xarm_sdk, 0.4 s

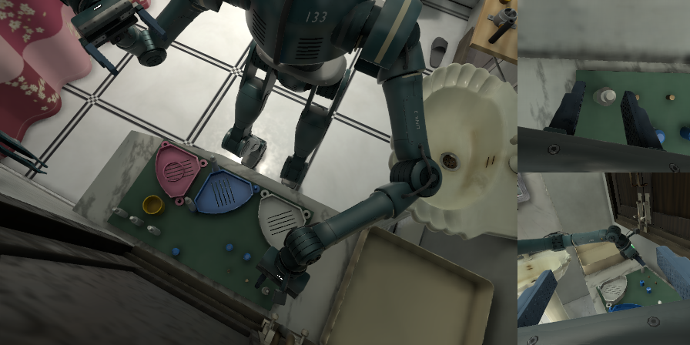R 368 -215 409, 30 95 -7, 95 -30 0, 110. L 638 226 84, 51 -10 -86, -19 -98 0, 40. Base. Camera 655 178 899, -33 -13 -94, -45 89 3
right.set_servo_cartesian([368.2, -214.5, 409.2, -176.6, -86.0, 69.0])
right.set_gripper_position(850)
left.set_servo_cartesian([637.8, 225.7, 83.9, 180.0, -31.1, -10.7])
left.set_gripper_position(311)
base.move(0.0, 0.0, 0.0)

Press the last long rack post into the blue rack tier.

right.set_servo_cartesian([368.1, -214.6, 409.2, -176.6, -86.0, 69.1])
left.set_servo_cartesian([644.2, 224.4, 64.8, 180.0, -31.2, -10.6])
base.move(-0.2, 0.0, 0.0)
